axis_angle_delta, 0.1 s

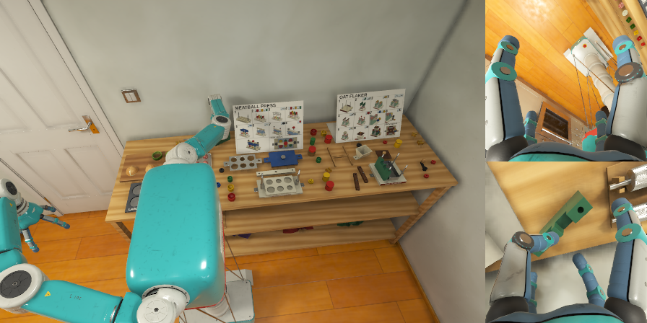R -124 -821 108, 0 1 -100, 46 -89 -1, 29, tips 0 -21 123, 71 0 123, 0 21 123, -71 0 123. L 467 -54 418, 0 0 -100, 0 -100 0, 126, tips 0 73 123, 73 0 123, 0 -73 123, -73 0 123. Base. Camera -194 412 1211, -3 -65 -76, -99 10 -4

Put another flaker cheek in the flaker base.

right position: -0.6 0.7 -1.4; rotation: 0.02 0.10 1.00 0.5; gripper: 2.9; thumb: 0.0 0.0 0.0; index: 0.0 0.0 0.0; middle: 0.0 0.0 0.0; ring: 0.0 0.0 0.0
left position: 0.0 0.0 0.0
base: 0.0 0.0 0.0
